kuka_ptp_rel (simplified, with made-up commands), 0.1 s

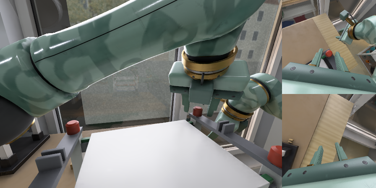R joints 104 69 -56 116 -140 124 144, 541 -351 129, 42 0 -91, 54 -81 25, 40. L joints 138 -13 -66 75 122 -112 89, 459 -198 279, 43 -37 -82, -65 -76 0, 40. Torso joints 151. Base. Head -10 15. Camera 250 -17 380, 95 -17 -26, -18 -98 0

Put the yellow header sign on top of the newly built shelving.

L: PTP_REL {A1 1.09, A2 -0.41, A3 0.54, A4 -1.93, A5 0.96, A6 -0.62, A7 -0.82}
